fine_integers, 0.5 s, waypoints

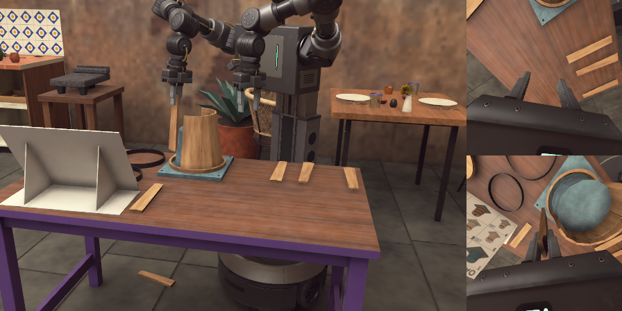R 542 -67 1032, 11 0 -99, -99 3 -11, 13. L 450 231 1049, 0 0 -100, -99 15 0, 54. Base. Camera 1509 1255 1380, -66 -68 -33, -72 69 2
54247,-6656,103224,-21317,21960,-1108,1315,45049,23090,104903,-20412,23853,-61,5442,0,0,0

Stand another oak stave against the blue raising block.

54287,-6999,98222,-21074,22276,-1231,15,45097,23038,104964,-20417,23868,-36,5442,6,0,3
